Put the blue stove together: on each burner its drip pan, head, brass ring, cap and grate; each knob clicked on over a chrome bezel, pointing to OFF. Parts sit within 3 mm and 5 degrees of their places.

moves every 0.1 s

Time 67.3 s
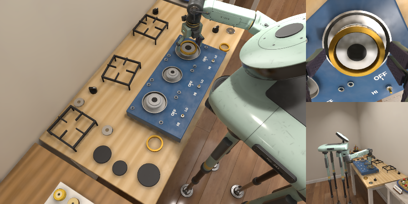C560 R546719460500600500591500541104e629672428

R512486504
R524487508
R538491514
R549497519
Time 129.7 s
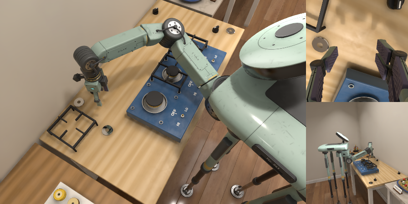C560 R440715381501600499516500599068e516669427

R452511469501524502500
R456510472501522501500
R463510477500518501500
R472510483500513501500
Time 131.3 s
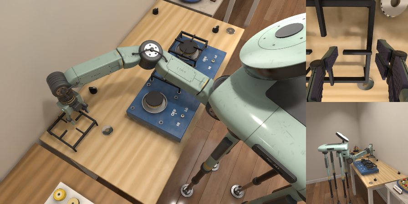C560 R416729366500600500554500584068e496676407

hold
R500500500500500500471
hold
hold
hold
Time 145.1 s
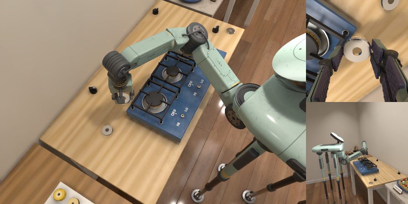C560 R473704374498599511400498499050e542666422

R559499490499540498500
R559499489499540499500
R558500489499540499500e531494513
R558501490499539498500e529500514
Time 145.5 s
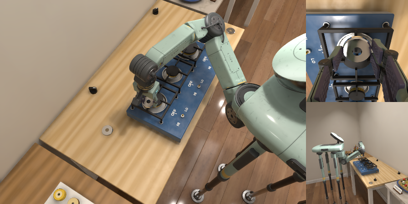C560 R499704369505599509417499556050e557660428

R557502490499539498500e530502514
R556503490499539499500e529506514
R553510490499536499500e529508514
R544517492499530499500e530503509
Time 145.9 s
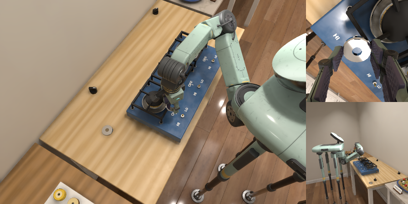C560 R523706365509600505460499592050e571662434

R531524494499522499500e521506508
R519525496499514499500e504518510
R510521498499507499500e497519509
R504513499e498510504
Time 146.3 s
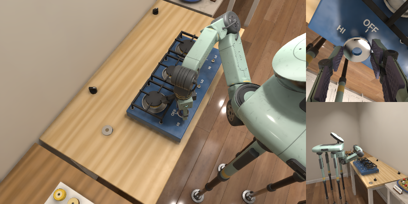C560 R532716364510599502483500599050e575667437

R501505499500501500500
hold
hold
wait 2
R500501501
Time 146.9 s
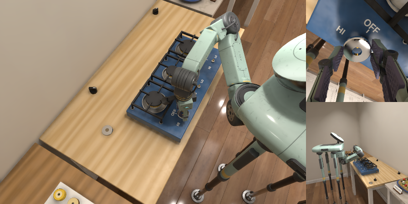C560 R533717364510599502484500599050e575667438

R500503501
R500505501
R500505500
R500505500
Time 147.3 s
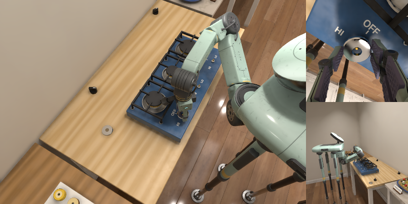C560 R533719364511599502484500599050e576668438

R500505500
R500506500
R500506500
R500506500
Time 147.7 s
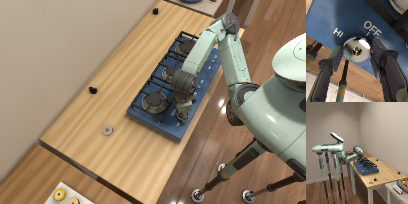C560 R533722364511599502484500599050e575669438

R500505500
R500505500
R500506500
R500504500
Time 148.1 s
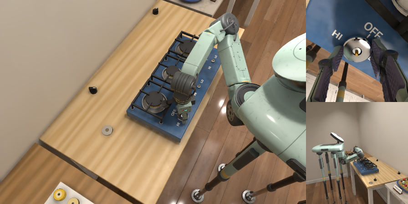C560 R533724364511599502484500599050e575670439

R500502500
hold
hold
R500500500500500500518
hold
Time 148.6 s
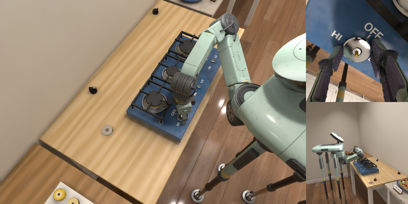C560 R533725364511599501484500599051e575670439

hold
hold
hold
hold
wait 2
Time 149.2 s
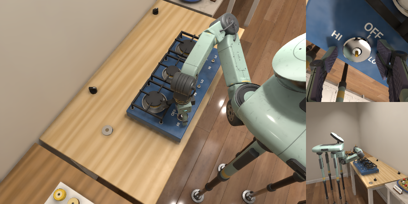C560 R533725364511599502484500599068e575670439

R500495500
R499488500
R498475500
R494464499
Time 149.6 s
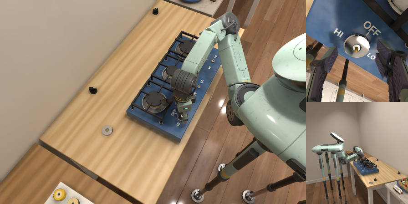C560 R532719364510599502484500599068e576668438

R482464497
R468472496500500501500
R455485495500500502500
R445495493500500502500e460499486
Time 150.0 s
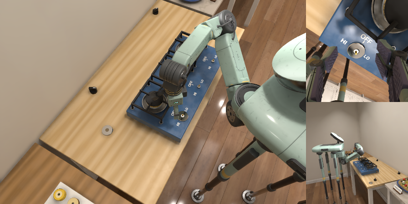C560 R519706362509600501484500599068e567661432

R441500492500500502500e450514487
R439502493500500503500e452514485
R440503493500500503500e460507481
R441506492500500503500
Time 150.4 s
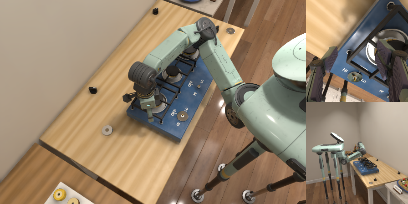C560 R493706359507600501484500599068e547665425

R443514493500500503500
R445522494500500503500
R448530494500500504500
R452535494
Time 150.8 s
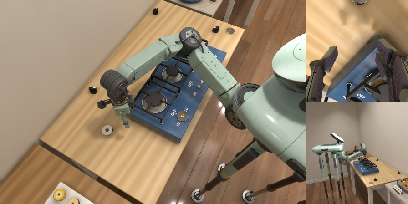C560 R469715356504600501484500599068e532670416

R455537494500500503500
R458535495500500503500
R466531496
R475525497500500502500
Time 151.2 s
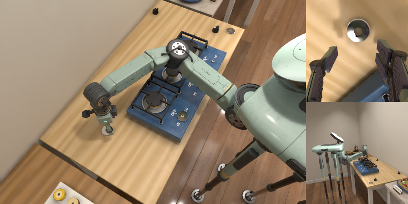C560 R452730354502600500484500599068e522678408

R484518498
R493511499
R498506500
hold
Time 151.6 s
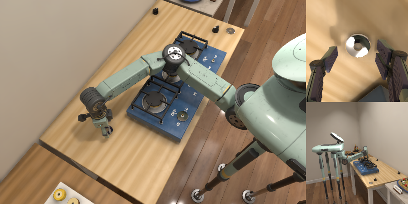C560 R447735353501600500484500599068e520681406

hold
hold
R500506500
R499511501
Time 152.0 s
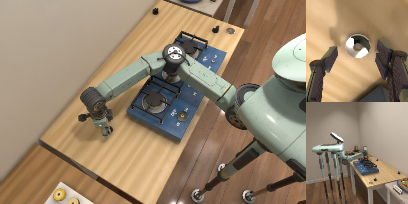C560 R447736353500600500484500599068e520682406

R499512501
R500510500499500501500
R500506500
hold
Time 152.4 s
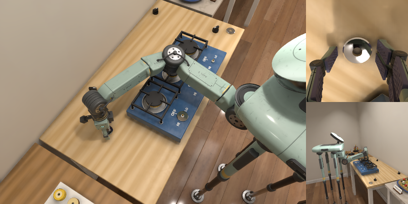C560 R447740354500600500484500599068e520684408

hold
R500500500500500500477
hold
hold
hold
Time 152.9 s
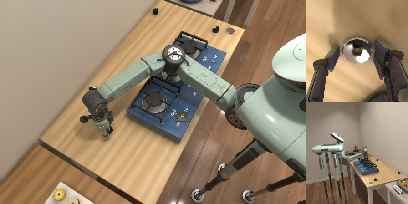C560 R447740354500600500484500599057e520684408

hold
hold
hold
hold
R501499500
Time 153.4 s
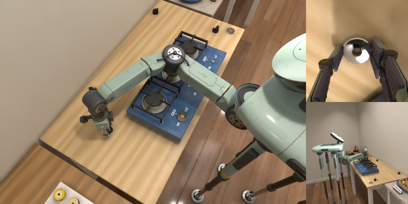C560 R447740354500600500484500599050e520684408

R501494500
R502488501
R508477504
R516467508
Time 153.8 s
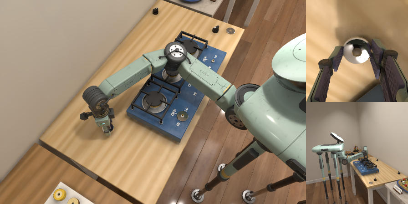C560 R450733355499600500484500599050e521681409

R525459512
R532456514
R535455516
R538456517e528481518
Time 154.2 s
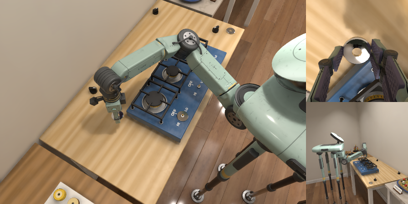C560 R464713361498600500484500599050e532671416

R542468519
R547480522
R551491524
R554497524
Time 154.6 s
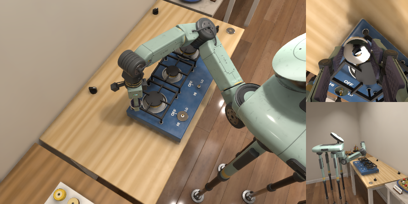C560 R485706371498600500484500599050e549667427

R555500525
R556501526e550510524
R556501525e551514522
R556500526e554515519
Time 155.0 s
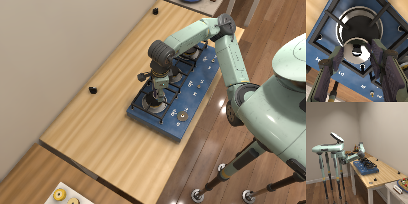C560 R509706382498600500484500599050e572670438

R556500526e565505511
R557501526e570504505
R557501526e574503498
R555503526e579501489
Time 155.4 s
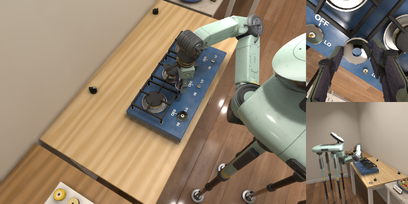C560 R534706393499600500484500599050e603673441

R551510523e574504483
R546517520e570505477
R536521516e559501473
R525521512e541504479
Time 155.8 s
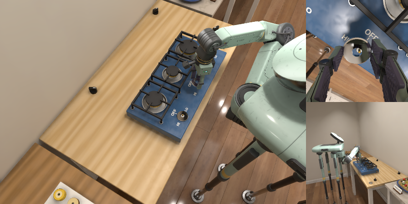C560 R552714401499600500484500599050e633675431

R515516507
R508510504
R503505501
hold
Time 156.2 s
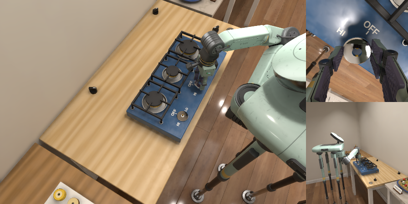C560 R555718403500600500484500599050e640678429

hold
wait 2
R499501501
R499503501
R499504501
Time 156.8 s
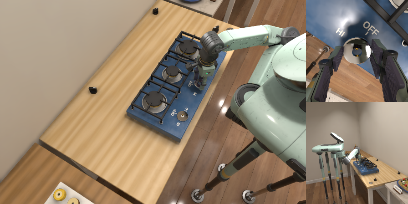C560 R555718403500600500484500599050e639678429

R499504500
R500505500
R500505500
R500505500
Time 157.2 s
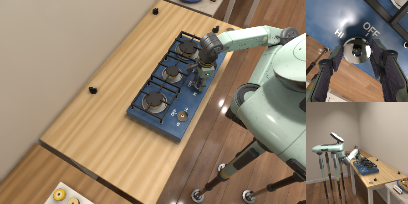C560 R555720403500600500484500599050e639679429

R500505500
R500504500
R500504500
R500505500
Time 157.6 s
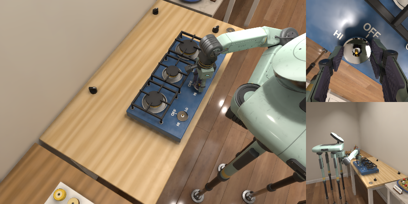C560 R555722403500600500484500599050e639680429

R500505500
R500505500
R500505500
R500504500
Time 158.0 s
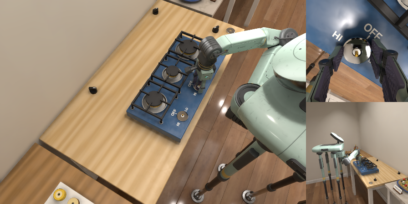C560 R555725403500600500484500599050e640681430

hold
hold
R500500500500500500518
hold
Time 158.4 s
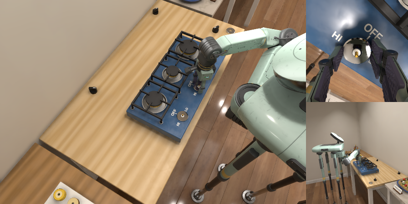C560 R555725403500600500484500599050e640681430

hold
hold
hold
hold
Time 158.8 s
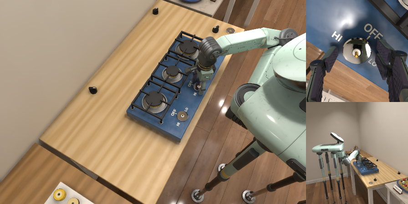C560 R555725403500600500484500599068e640681430

hold
hold
R500495500
R501489502
R505483509e507492492
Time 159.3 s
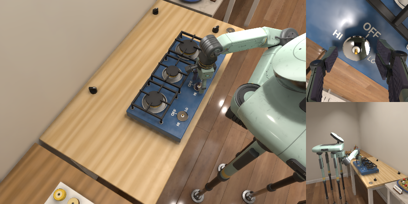C560 R555722404500600500484500599068e640680429

R510479519e517485482
R518484531e527488474
R525492544e531498473
R528498551e529498472
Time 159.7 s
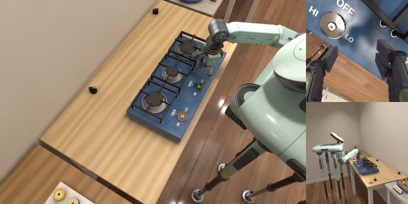C560 R564716419499600499484501599068e650677420

R529500552e522500477
R529500552e517496479
R530500553e512495483
R530501553e507502492
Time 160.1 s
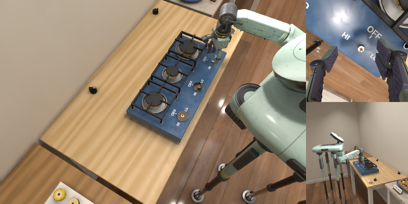C560 R577716442499600499484501599068e658676411

R529503552e504509500
R528507553e501498498
R528509552e498493499
R529511552
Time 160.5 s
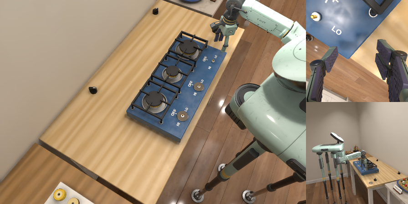C560 R590719465499600499484501599068e659676410

R528513552
R527514551
R528515552
R527516551
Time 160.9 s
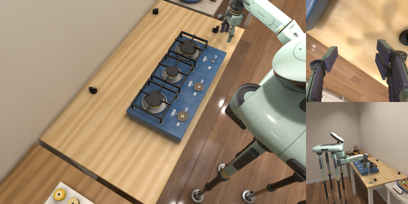C560 R602725488499600498484501599068e656681416

R526516550
R525515548
R524515545502500499500
R519514538
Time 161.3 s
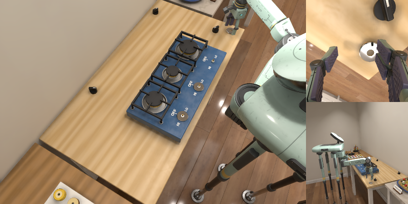C560 R614731508499600499484501599068e648685425

R513512528
R507510517
R502508508
R500504503
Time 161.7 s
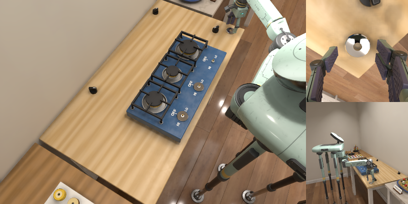C560 R617735514500600500484500599068e644688429

hold
hold
hold
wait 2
R499506500
